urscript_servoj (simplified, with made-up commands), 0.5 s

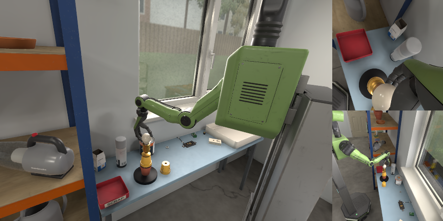R joints 35 1 67 -102 -7, 535 -166 295, -60 -8 -80, 79 9 -61, 62, tips 15 8 125, 21 85 126, 4 85 125, -13 86 122. Torso joints 937. Base. Camera 55 555 812, 42 -83 -36, -88 -47 7
servoj([0.6043, 0.0103, 1.1655, -1.7741, -0.1285])
rq_move(91)
set_thumb([0.015, 0.008, 0.125])
set_index([0.021, 0.085, 0.126])
set_middle([0.004, 0.085, 0.125])
set_ring([-0.013, 0.086, 0.122])
set_torso([0.937])
set_base([0.000, 0.000, 0.0000])

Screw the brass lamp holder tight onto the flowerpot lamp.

servoj([0.5560, -0.0518, 1.2528, -1.8092, -1.2195])
set_ring([-0.013, 0.085, 0.122])
set_base([0.000, 0.000, 0.0001])
